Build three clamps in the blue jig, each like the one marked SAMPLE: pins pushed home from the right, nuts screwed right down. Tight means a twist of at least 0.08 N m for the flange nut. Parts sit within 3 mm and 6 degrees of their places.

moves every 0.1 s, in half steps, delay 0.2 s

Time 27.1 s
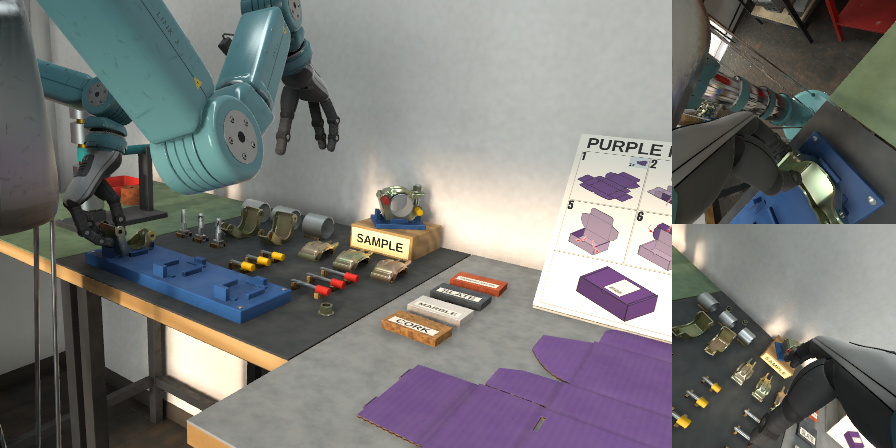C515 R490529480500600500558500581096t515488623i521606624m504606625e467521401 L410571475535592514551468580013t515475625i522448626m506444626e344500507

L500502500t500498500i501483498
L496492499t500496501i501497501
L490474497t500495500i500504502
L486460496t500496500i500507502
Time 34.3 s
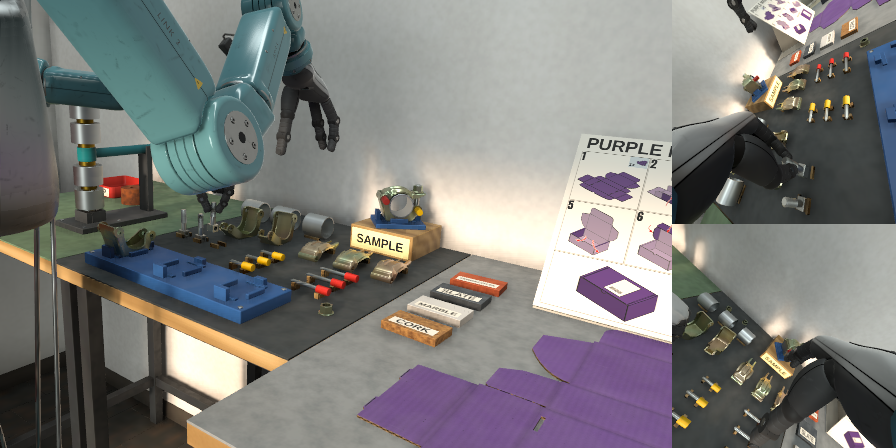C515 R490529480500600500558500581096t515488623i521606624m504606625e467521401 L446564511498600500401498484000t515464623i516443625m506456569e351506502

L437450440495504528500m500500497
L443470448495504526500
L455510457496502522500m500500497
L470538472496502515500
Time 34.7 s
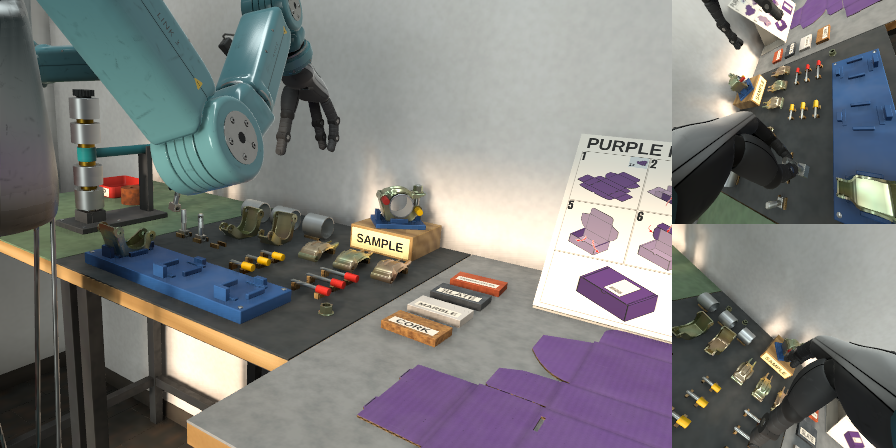C515 R490529480500600500558500581096t515488623i521606624m504606625e467521401 L432551498478598497403478487000t515464624i516443625m506456566e347501506

L487544486
L497534497499500502500
L500518500
hold
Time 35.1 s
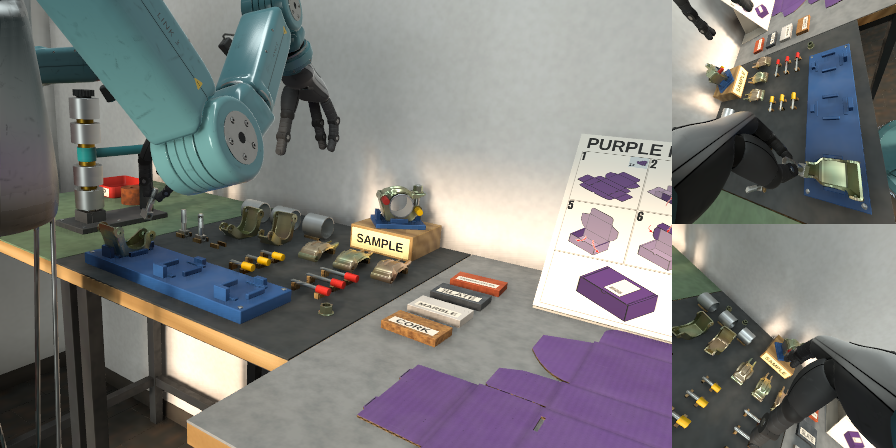C515 R490529480500600500558500581096t515488623i521606624m504606625e467521401 L425555492468595496406467489000t515464624i516443625m506455563e346503505

hold
hold
L499502502499498498500
L499508502499496498500
L499510502499496498500
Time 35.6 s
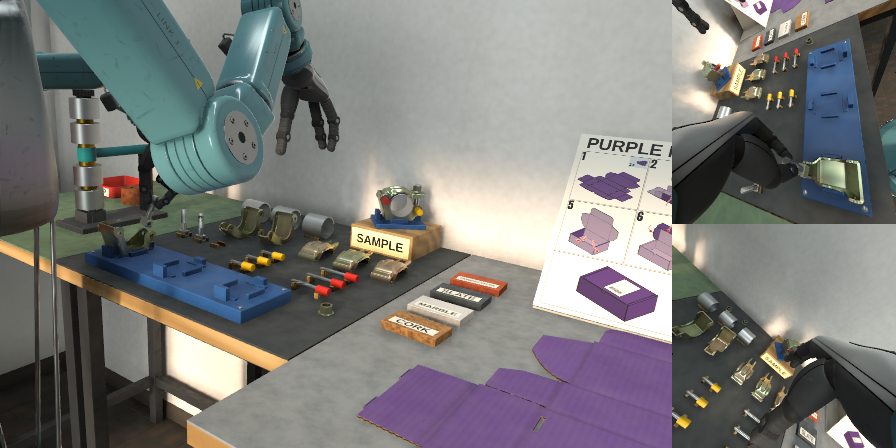C515 R490529480500600500558500581096t515488623i521606624m504606625e467521401 L424558492468595496406467488000t515464624i516443625m506455563e346504505

L500510500
L500506500
hold
L502500499
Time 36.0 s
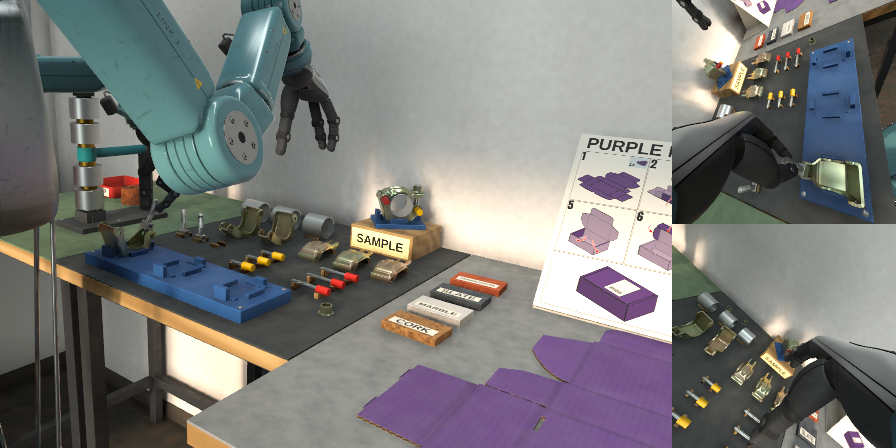C515 R490529480500600500558500581096t515488623i521606624m504606625e467521401 L424560492469595494406469487000t515464624i516443625m506455563e345505504

L505500497
L502500499499498498500
L498500501495498495500
L492500506489496487500
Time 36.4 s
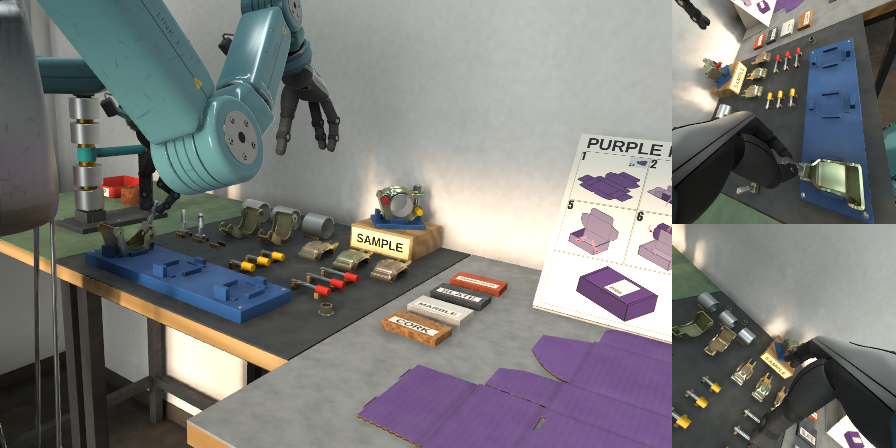C515 R490529480500600500558500581096t515488623i521606624m504606625e467521401 L425560492469595494406469487000t515464624i516443625m506455563e345505504

L490500508487494480500
L487500509483494477500
L487502509485494480500
L492504506491496487500
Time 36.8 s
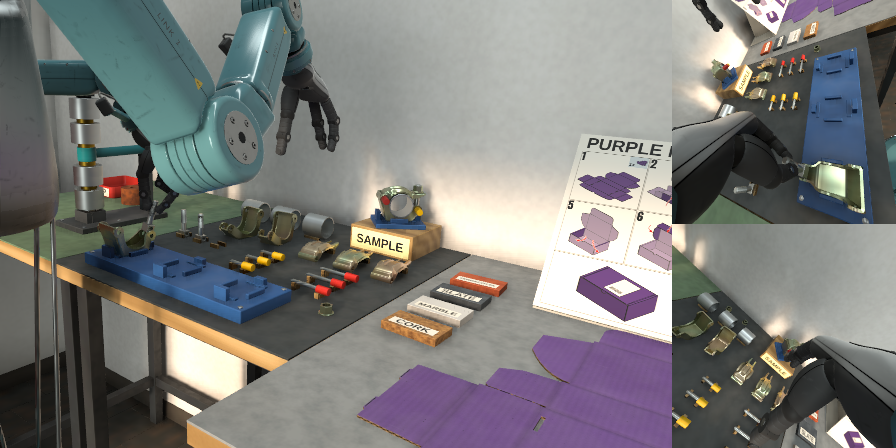C515 R490529480500600500558500581096t515488623i521606624m504606625e467521401 L424561492476596488404474486000t515464624i516443625m506455563e339506504

L496506501
L498508499
L499506502500500500500
L501504502501500498500
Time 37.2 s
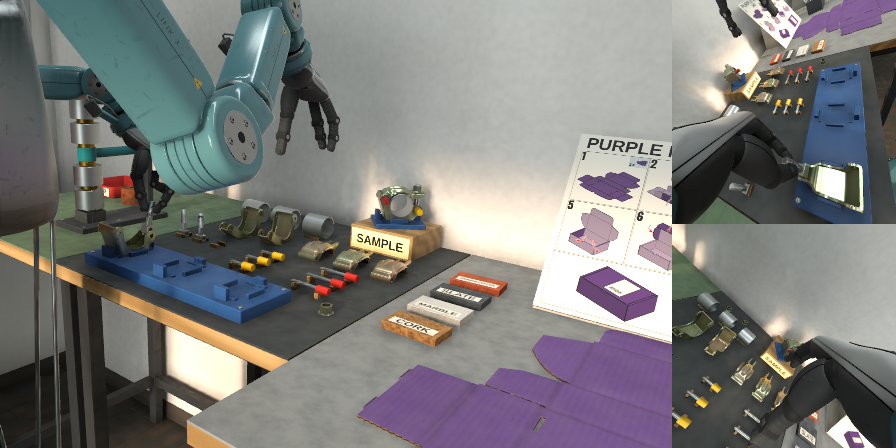C515 R490529480500600500558500581096t515488623i521606624m504606625e467521401 L423561493488597480402485484000t515464624i516443625m506455563e332507503

L501500502503500497500
L496500499512500493500
L494498492520500487500
L491500487520500485500
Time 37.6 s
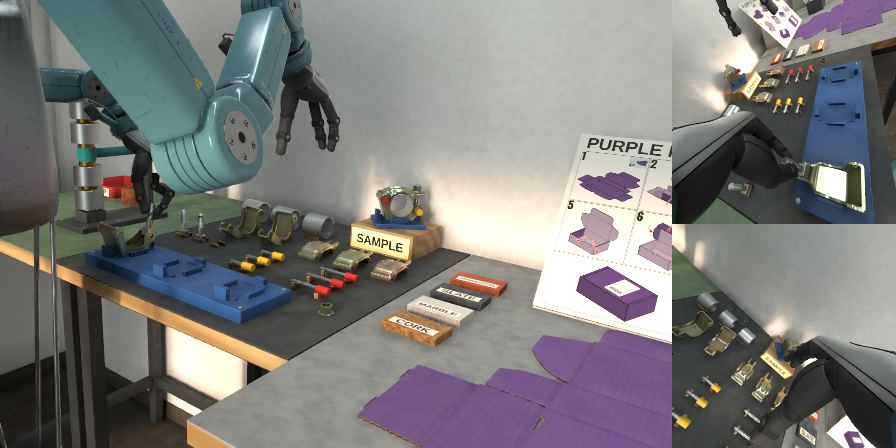C515 R490529480500600500558500581096t515488623i521606624m504606625e467521401 L423562493489597480402486484000t515464624i516443625m506455563e332508503

L493500488518500486500
L494502490515500489500e479506493
L496504493510500492500
L497506497
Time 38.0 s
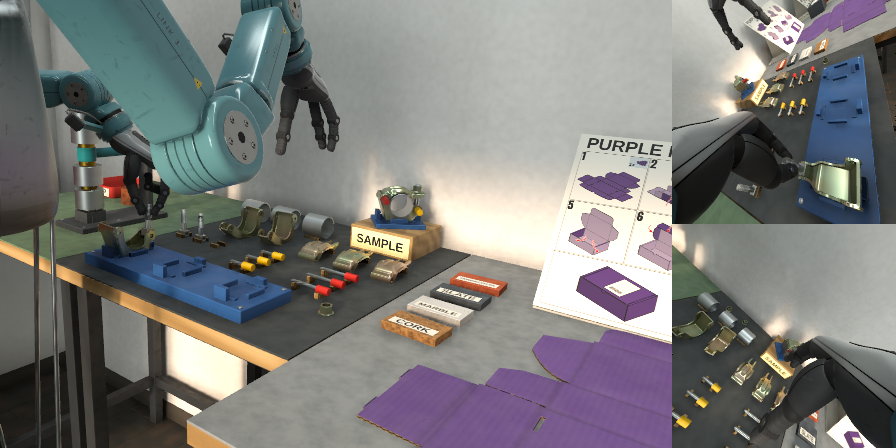C515 R490529480500600500558500581096t515488623i521606624m504606625e467521401 L422562492498600493402496483000t515464624i516443625m506455563e326510501

L498506499
hold
hold
hold
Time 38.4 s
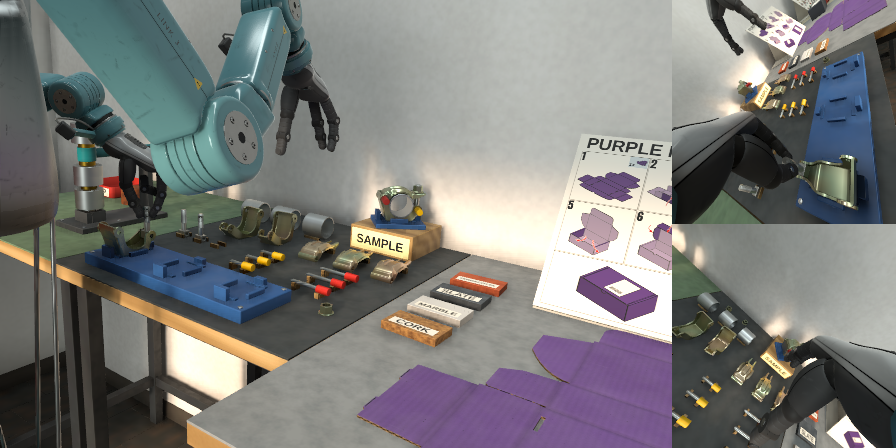C515 R490529480500600500558500581096t515488623i521606624m504606625e467522401 L421563491502600499402502483000t515464624i516443625m506455563e324510500

Rt500505501i500495501m500494500 Lt501493498i501506498
Rt500511501i500489501m500489500 Lt501500500i500501500
Rt500511501i500488501m500488500 Lt500501500i500499500
Rt500512500i500488500m500488500 Lt500502500i500499500
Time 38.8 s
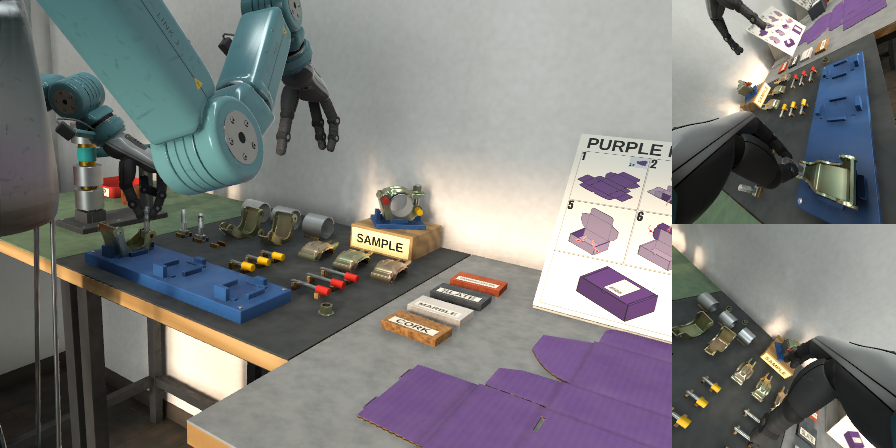C515 R490529480500600500558500581096t515491624i521602625m504603625e467522401 L421563491502600499401502483000t515464624i516443625m506455563e324510500

Rt500512500i500489500m500488500 Lt500502500i500498500
Rt500512500i500489500m500488500 Lt500502500i500497500
Rt500513500i500489500m500488500 Lt500506500i499493500m500500503
Rt500511500i500489500m500488500 Lt500506500i499493500m500501504
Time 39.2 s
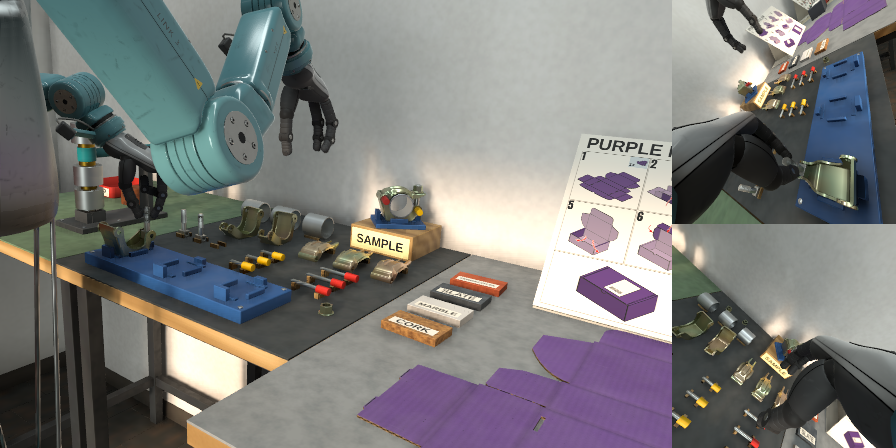C515 R490529480500600500558500581066t515506624i521587626m504588625e467522401 L421563491502600499401502483003t515467624i516441625m506456563e324510500

Rt500510500i500488500m500488500 Lm500501508
Rt500509500i500489500m500488500 Lt500503500
Rt500509500i500494500m500495500 Li500499500
Rt500503500i500496500m500496500 Lm500500502
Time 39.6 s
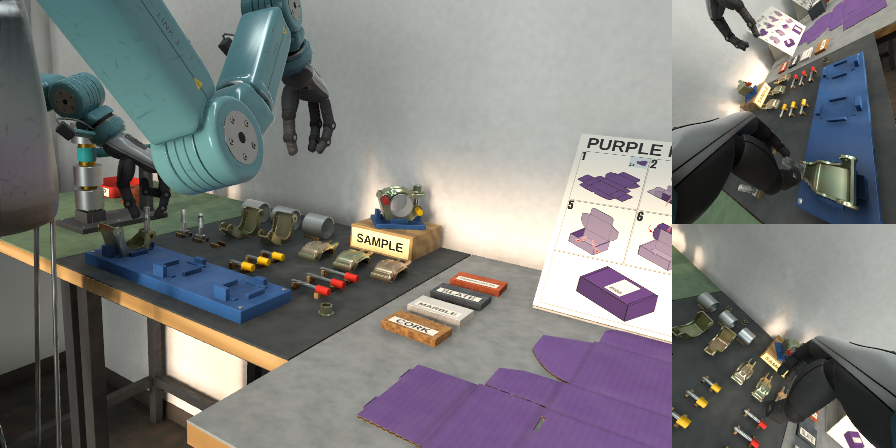C515 R490529480500600500558500581039t515519624i521573626m504573625e467522401 L421563491502600499401502483012t515472624i515434625m507457569e324510500

Rt500504500 Lm500500502
Rt500502499i500496499m500498499 Lm500500502
R497514503500502500500t500507498i500494498m500497499e502502494 L500490500m500500502
R491538510500506500500t500501500i500501500m500499500e504504485 L500474500
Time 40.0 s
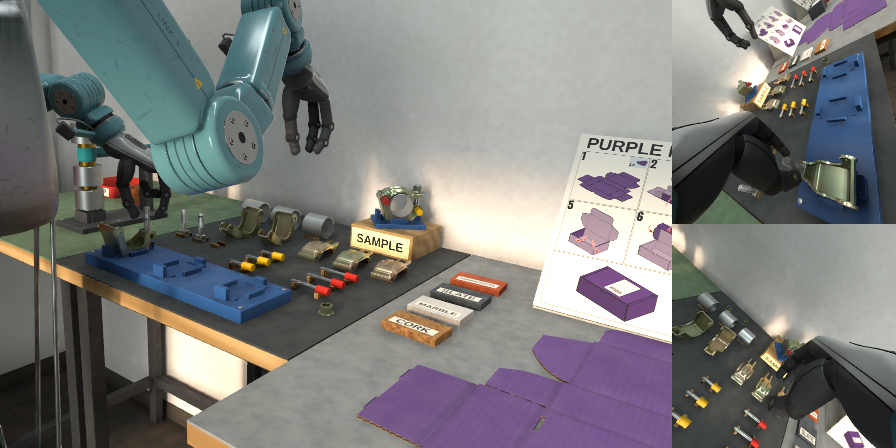C515 R490529480500600500558500581027t515525625i521567626m504567625e467522401 L421563491502600499401502483013t515473624i515433625m507457572e324510500

R485566517501512498500i500502501m500501501e490512483 L500462500
R481588524502514499500e483516485 L500462500
R478600527502516499500i500501500m500501500e480514489 L500472500
R478604527502518499500e485510494
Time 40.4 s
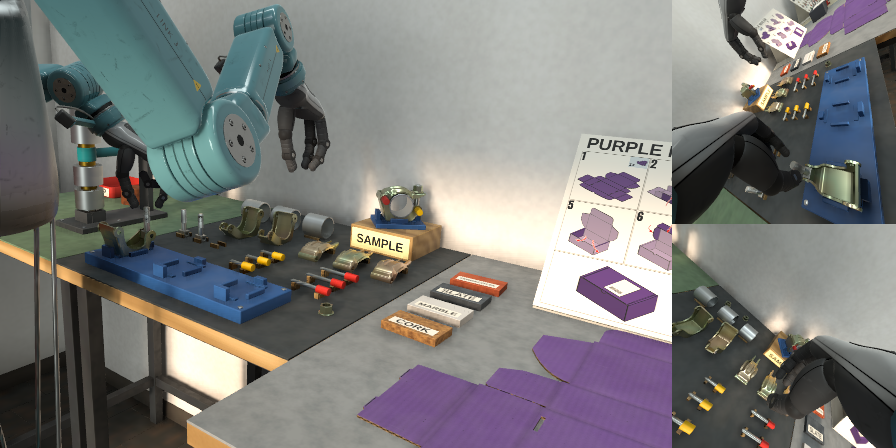C515 R488539483501600500563499578024t515527624i521566625m504566625e467523399 L421558491502600499401502483013t515473624i515433625m507457574e324509501

R476602529504516499500e496502501
R478600527504516499500e494500509
R484584523502514499500e481502516
R485564517502510501500e475504516
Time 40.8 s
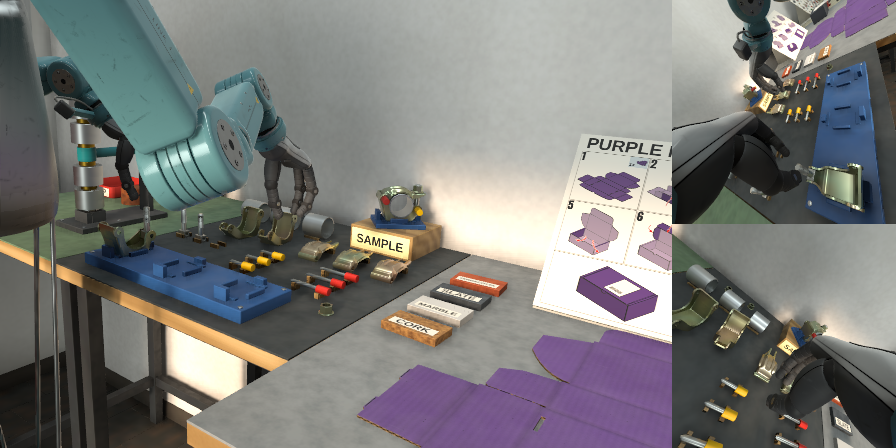C515 R483561489502600502572498570025t515527624i521567625m504567625e464524398 L421555491502600499402502483013t515473624i515433625m507457574e324508502

R489540510502506501500e482504512
R497518503
hold
hold
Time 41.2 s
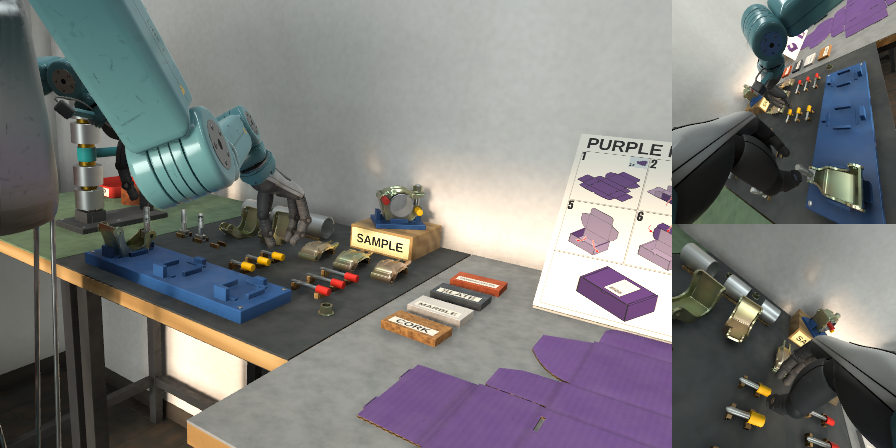C515 R480573492502600503576497564025t515527624i521567625m504567625e460525401 L421555491502600499401502483013t515473624i515433625m507457574e324508502

hold
Li500499500
Lt515496501i500487501m499500506
Lt539476492i499462497m498489531
Lt550457477i505444486m496447551
Lt536442461i507442475m497403530
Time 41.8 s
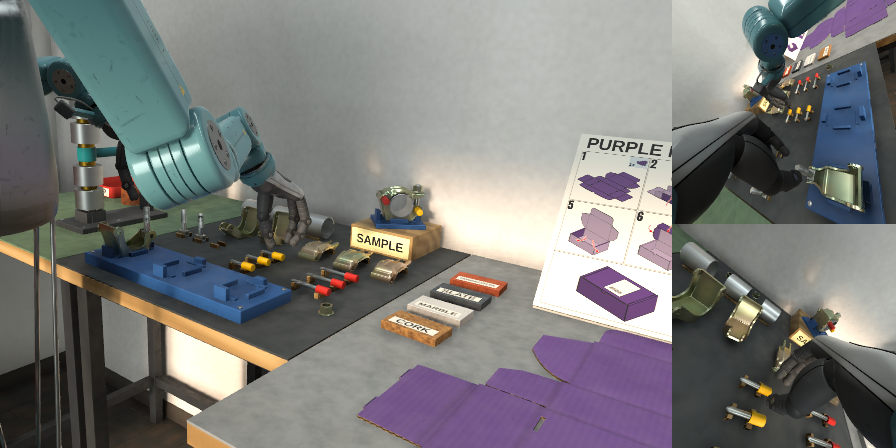C515 R480573492502600503576497565025t515527624i521567625m504567625e460525401 L421555491502600499401502483014t518473624i515430625m506457575e324508502

Lt504441455i510464480m500402496
Lt487460469i508483487m502438477
Lt489482486i505494494m502486491
Lt493497500i503499499m500508506
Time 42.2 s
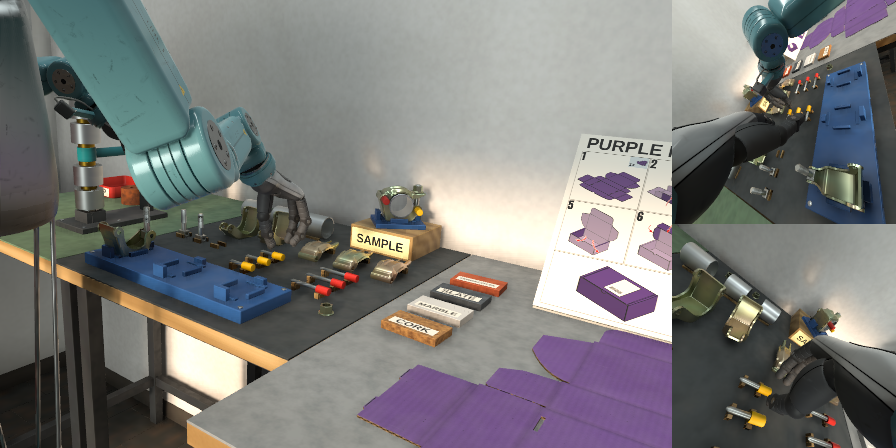C515 R480573492502600503576497565025t515527624i521567625m504567625e460525401 L421555491502600499401502483033t571416589i522365606m503370620e324508502

Lt497508510i502511509m500552521
Lt490515516i503519515m500595496
Lt481520516i502522515m501593456
Lt479516511i501515509m502557442
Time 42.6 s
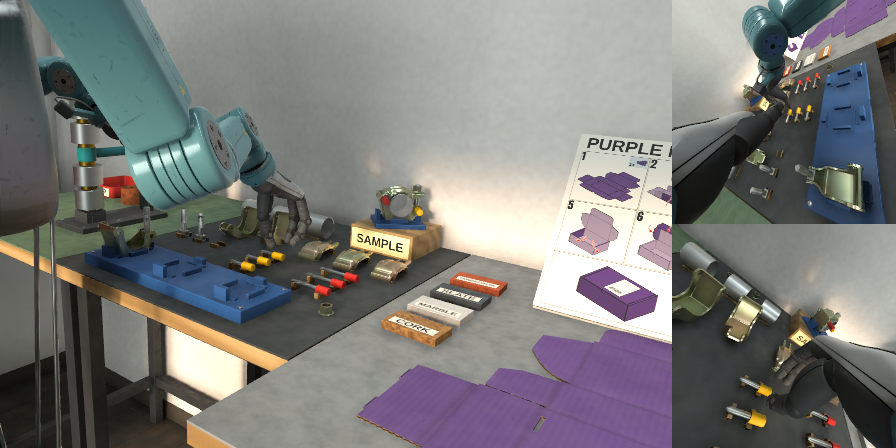C515 R480573492502600503576497565025t515527624i521567625m504567625e460525401 L421555491502600499401502483023t558398576i527361602m504359613e324508502

Lt484508503i500509505
Lt493503498i500507504
Lt499503500m500500493
R499502502 Li500504502m500499495
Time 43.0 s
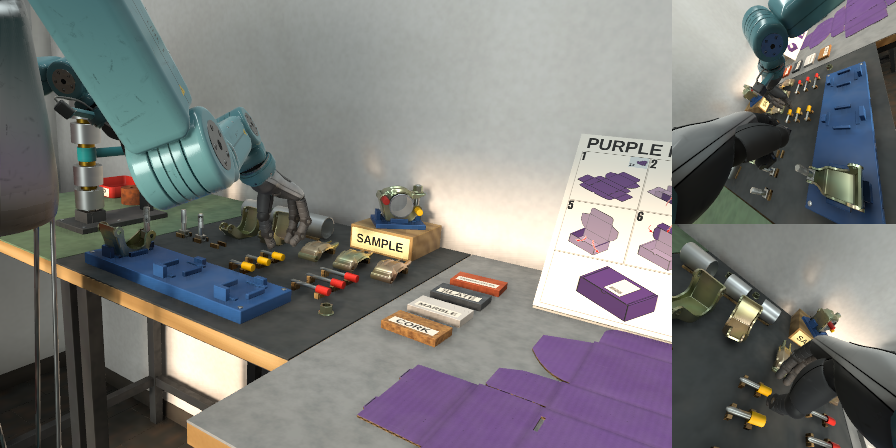C515 R480573492502600503576497565025t515527624i521567625m504567625e460525401 L421555491502600499401502483000t534418594i529385619m505461571e324508502

R499516502500502500500 Lt500503502
R501530502
R501536502
R502530501
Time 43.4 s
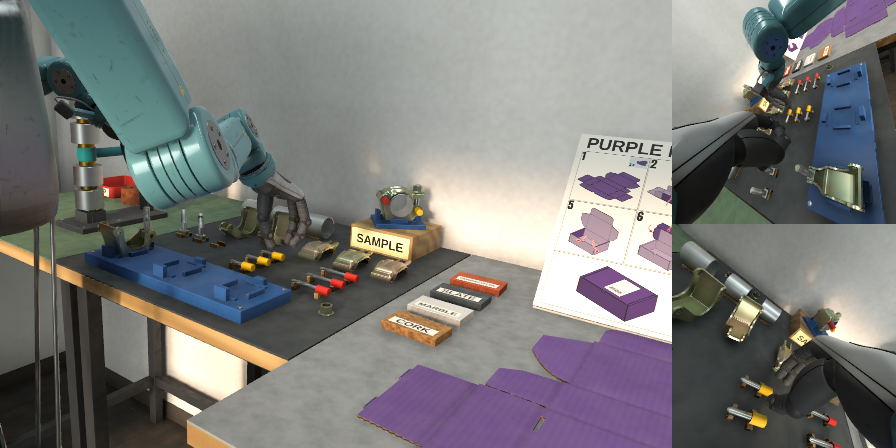C515 R480574492502600503577497564025t515527624i521567625m504567625e460525401 L421555491502600499401502483000t533421594i529390622m505460564e324508502

R500516500
hold
hold
hold
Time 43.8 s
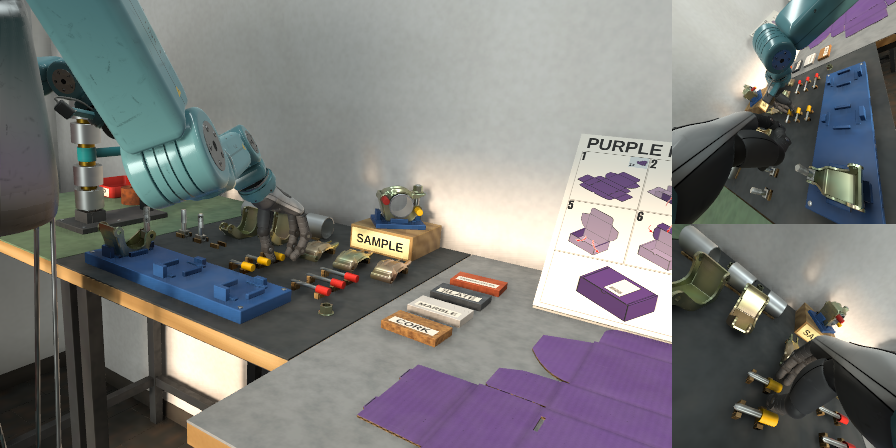C515 R481580493502600503577497564025t515527624i521567625m504567625e459525402 L421555491502600499401502483000t533422595i529390622m505460564e324508502

Rt500504500i501497500m499497500
hold
Rt500504500
Rt500505500i500497500m500497500
Rt500505500
Rt501505500i500497500m501497500
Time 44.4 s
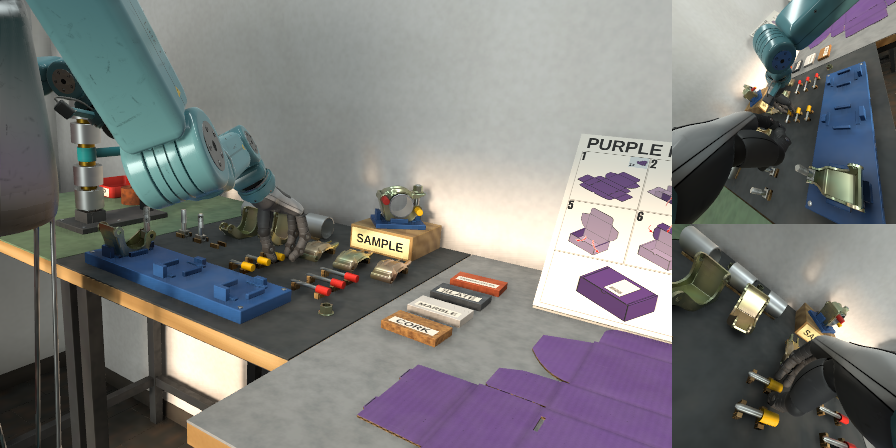C515 R481580493502600503577497564019t515530624i522564625m503564625e459525402 L421555491502600499401502483000t533422595i529390622m505460564e324508502

Rt500506499i500497500m501497500
Rt500507499m500497500
Rt500508498i500497500m500497500
Rt501508498m500496500
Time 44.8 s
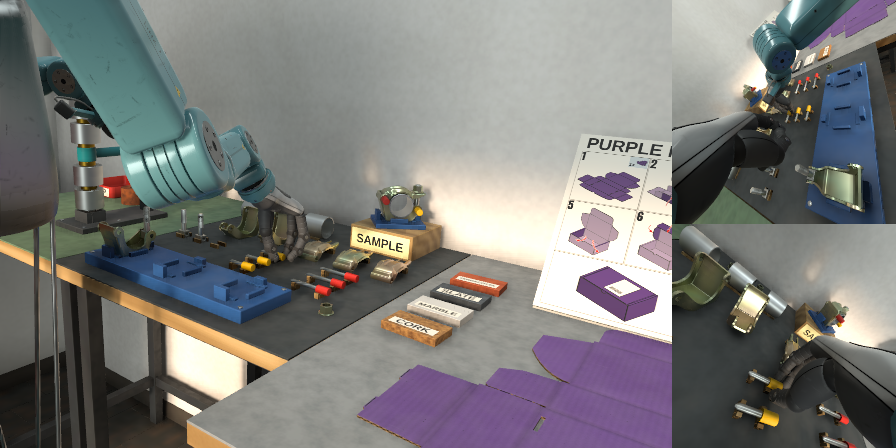C515 R481580493502600503577497564011t515535624i522561625m504561625e459525402 L421555491502600499401502483000t533422595i529390622m505460564e324508502

Rt501509498i499497500
Ri499496499m500496499
R502502501t501509497m500495498 L500500500
R500488500 L487496501
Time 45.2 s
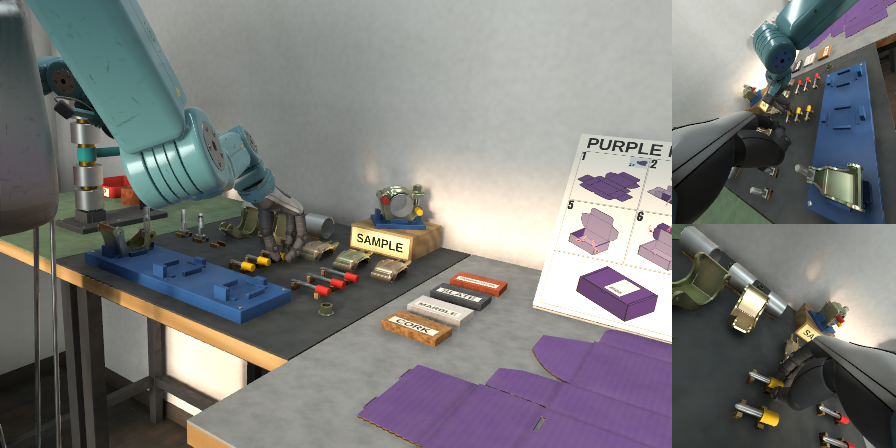C515 R480580493502600503577497564006t514538624i522561626m504558625e459525402 L421555491502600499401502483000t533422595i529390622m505460564e324508502

R496464499498500499500 L468490502
R474450495493500504500 L439490505502498501500
R441452489482500512500 L411496508
R416458482475502516500 L394502510501498502500
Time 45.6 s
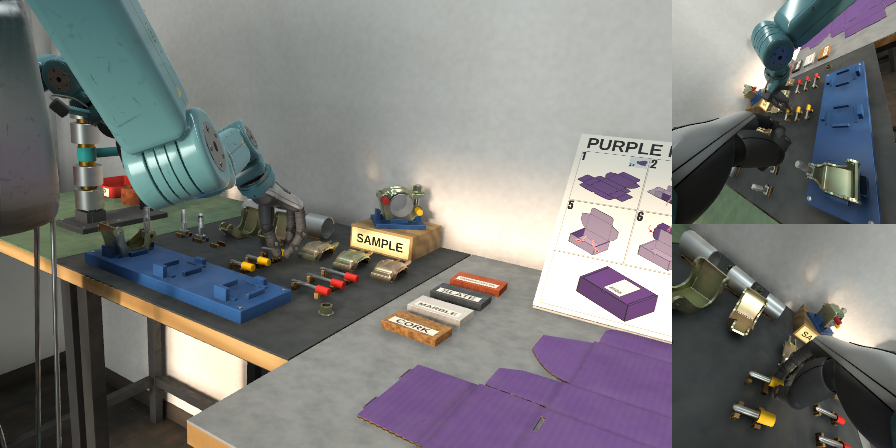C515 R480578493502600503577497564003t514540624i522562626m504553624e459525402 L419555491502600499401502483000t533422595i529390622m505460564e321507502

R406462482473502518500 L392506509
R404466479472500520500 L414512507
R404466479472500520500e472490536 L447524505499500502500
R404468479472502520500e488482540 L477526502
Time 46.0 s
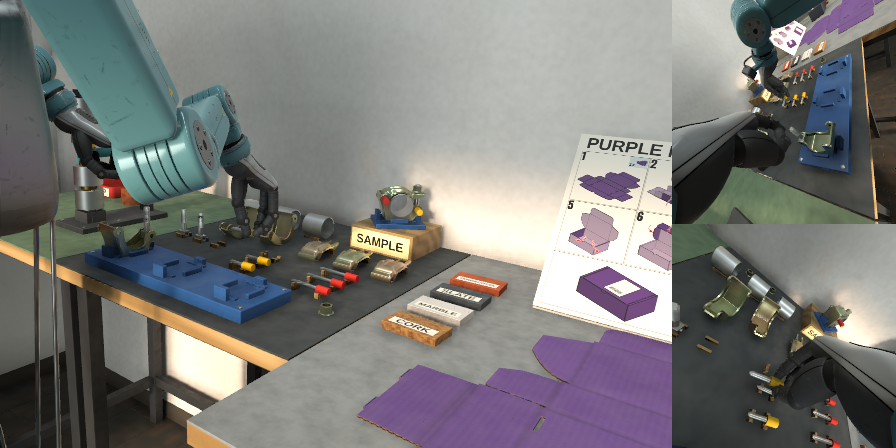C515 R464568489492599488577514562002t514540623i522562626m504553624e454525406 L397554493501600500402501481000t533422595i529390622m505460564e301498500

R404472481472502520500e497476543
R418498483477500517500e502478533
R443540487482500512500e506486516
R471564491490500508500e511492507
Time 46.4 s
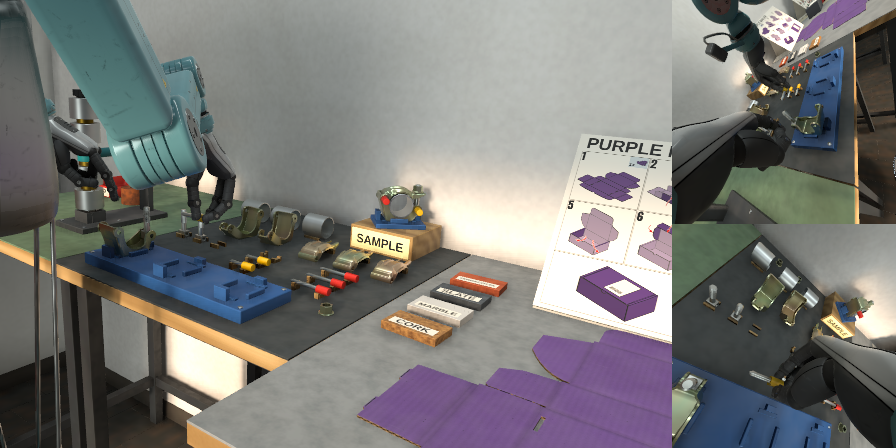C515 R444561484478593469574536557002t514540623i522563626m504553624e451522414 L390558494501600500402501482000t533422595i529390622m505460564e295495498

R491560496e514494502
R500540500e511496499
R500518500e504498499
Re502500501
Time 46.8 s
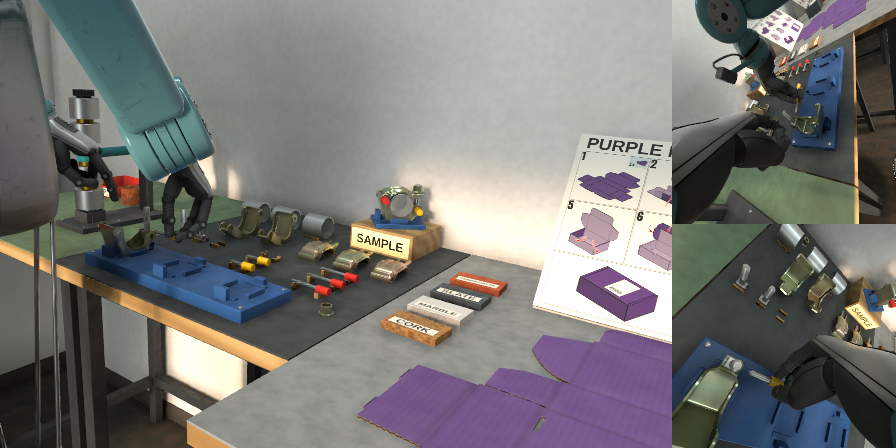C515 R436571481473588461571545554002t514540623i522563626m504553624e452520416 L390558494501600500402501481000t533422595i529390622m505460564e295495498

hold
hold
L506504502500508500500
L512510501500520500500
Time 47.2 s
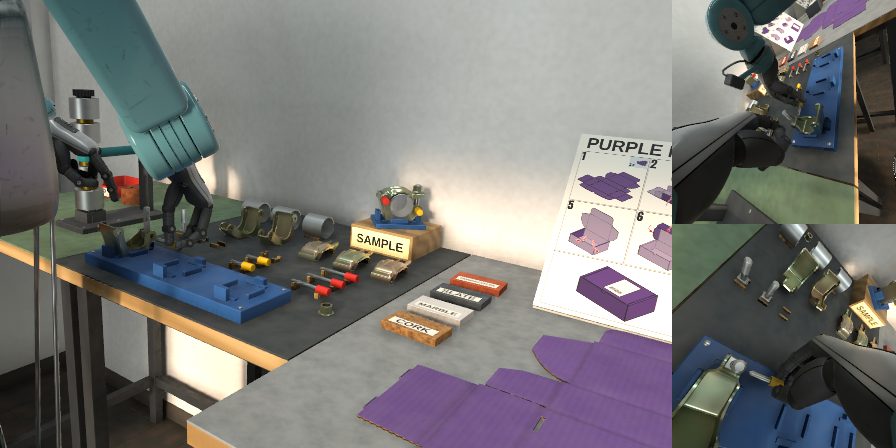C515 R436573481473588462571545554002t514540623i522563626m504553624e453519416 L390558494501600500402501481000t533422595i529390622m505460564e295495498

L521514499500528500500
R500500500500502500500 L523518498499534502500
R496498499498506499500 L525520500501536502500
R492496500499510498500e500494508 L527520501500536500500
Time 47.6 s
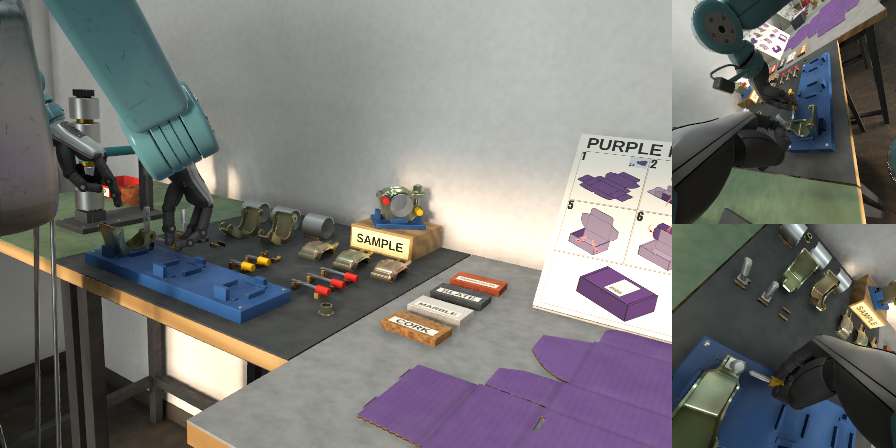C515 R436573481473588462571545554002t514540623i522563626m504553624e453519416 L393560494500600500400500497000t533422595i529390622m505460564e298495500

R489494501499512498500e501492511 L527528499500536500500
R491496502499510498500e501492511 L529538499500536500500
R491498504e499492510 L528548497500530500500
R490498506e501492511 L523552498500522500500
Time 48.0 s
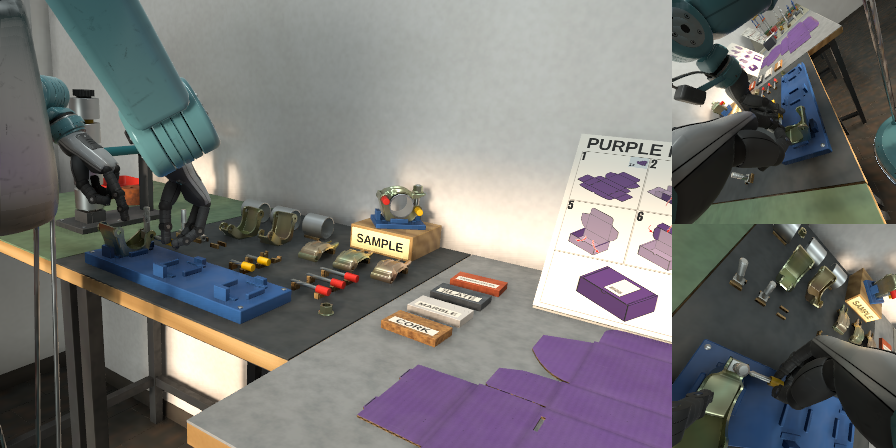C515 R434572481471588463575545548002t514540623i522563626m504553624e453519417 L399566494499600500403499523000t533422595i529390622m505460564e306497504

R490500508e503490511 L513544497500512500500
R492500506e501492511 L504530499
Re500494506 L500516500
L498510499502500501500
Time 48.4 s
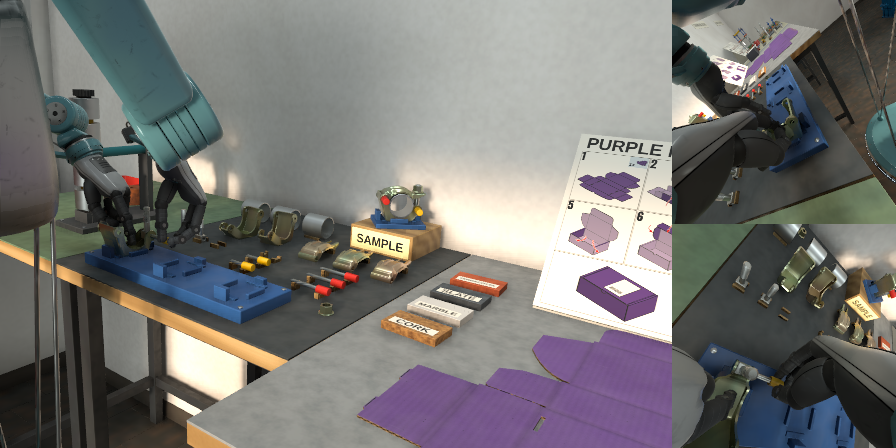C515 R432572483471588463576544547002t514540623i522563626m504553624e453517420 L403576493499600500407500536000t533422595i529390622m505460564e315501505

Rt502505499m501498499 L496508499i499500500
Rt502504500m501497499
Rt502503500m501496498
Rt501497500i499496499m500497501
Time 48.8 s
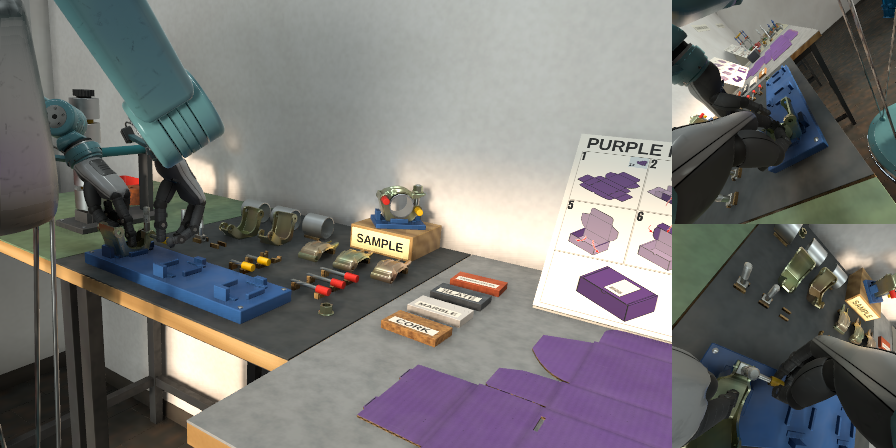C515 R432572483472588463576544547003t514540624i522563626m504553624e453516420 L403576493501600500407501536000t533422595i529389621m505460564e315501504

Rt501502500i499495499m499502501 Li500501500
Rt501507498i499493498m499501500
Rt502512496i500491497m500501499
R497498505t502512496i500490497m500498499
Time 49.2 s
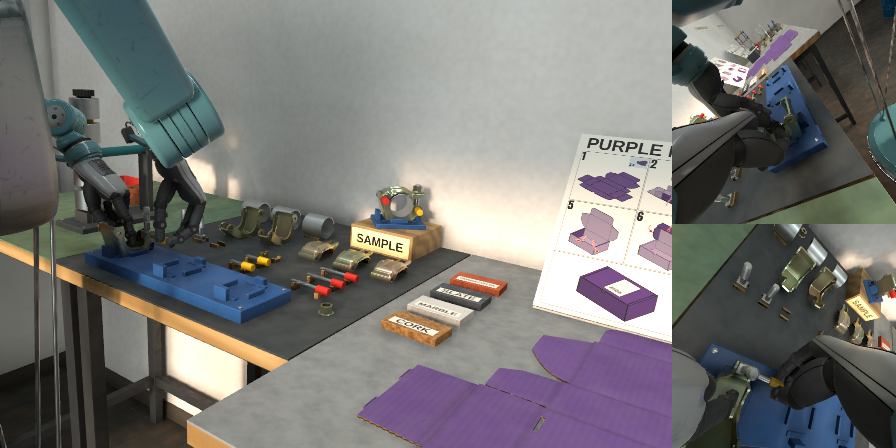C515 R432572483471588463576544547004t514538625i521562626m504553625e453516420 L403576493501600500407501537000t533422595i529389621m505460564e315501504

R497496512 Li500502501
R494494517t502510497e499486518
R488494515e501484519
R482496514e497486518 Li500502501
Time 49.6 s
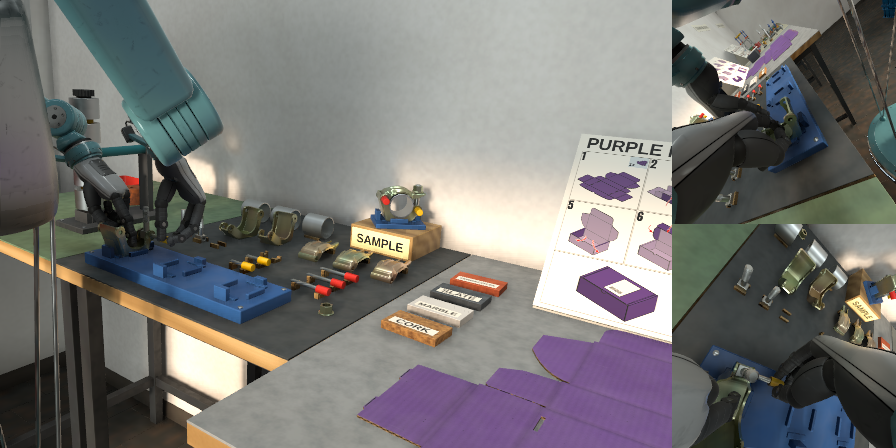C515 R432571484472588463576544547002t513541624i522562626m504554625e453516421 L403576493501600500407501536000t533422595i529389621m505460564e315501504

R478498515501500502500e494488515
R476498514e494488515
R478496513e496490514
Rt505508497i499489496e497492510
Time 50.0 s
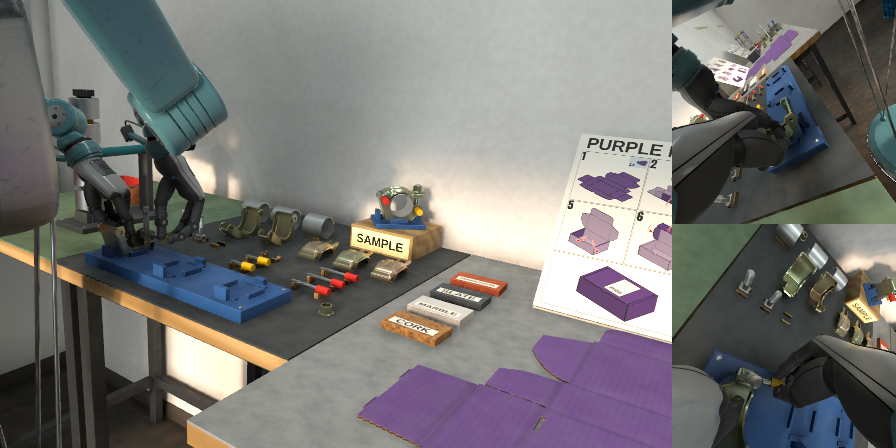C515 R431571485472588462577544546002t512542624i522562626m503555625e453513424 L403576493501600500407501536000t533422595i528390621m505460564e315501504

R485498509
hold
R488498507
Rm501495498 Li501502501
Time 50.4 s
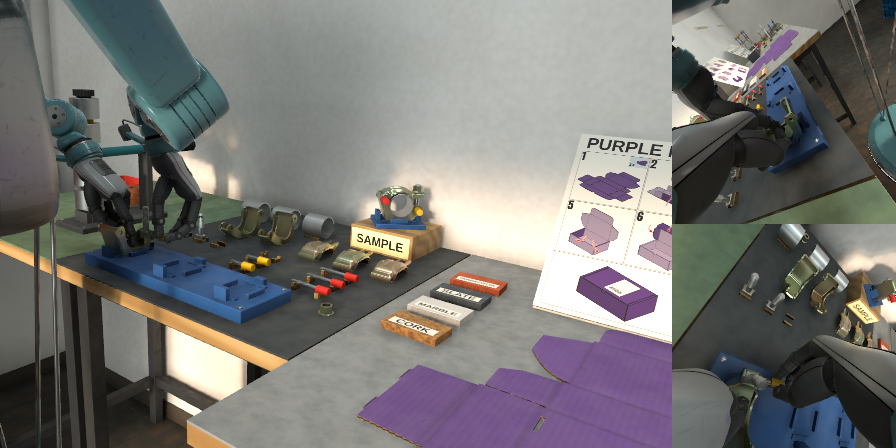C515 R429571486472588462577544546002t512541624i522562626m503555625e453511426 L403576493501600500407501536000t533422595i528390621m505460564e315501504

R488498507
R483500508
R477500510e493494511 Li501502500
R472500513e492488516
R471498517e487486517
R470496519t506508498m501495497e483486518
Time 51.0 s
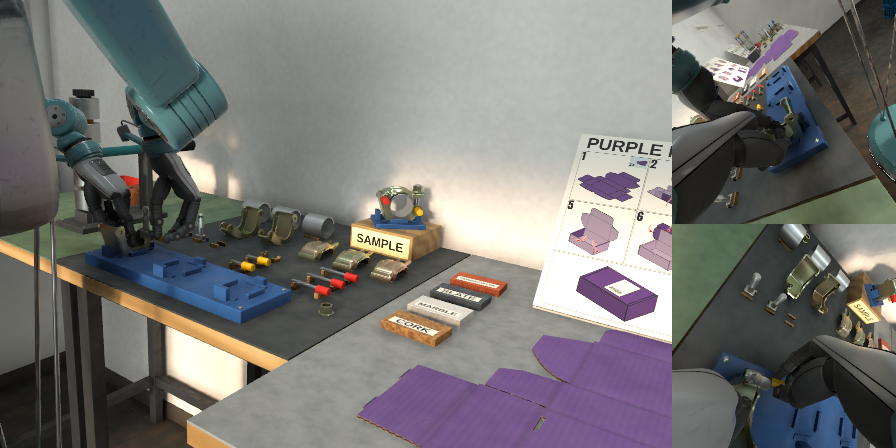C515 R428571486472588462577544546002t512541623i522562626m503555625e453511426 L403576493501600500407501536000t533422595i529390621m505460564e315501504

R471496517e485486517 Li500503501
R478496515
R481496511t504509497m501496499
R488498507
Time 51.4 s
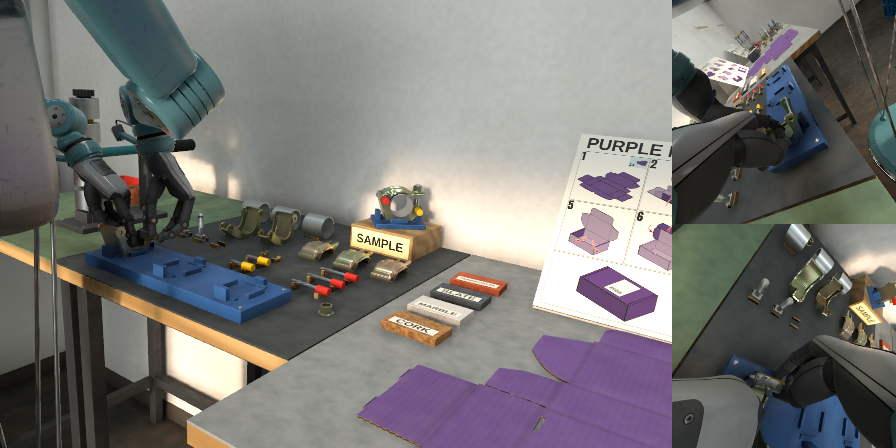C515 R426571488472588462577544546002t513541624i522562626m503555625e451508429 L403576493501600500407501536000t533422595i529390621m505460564e315501504

R495500503e510498501
R499502502e516494500 Li500502502
R502502501e515494500 Li500504502
R502502501e508496500 Li500504502
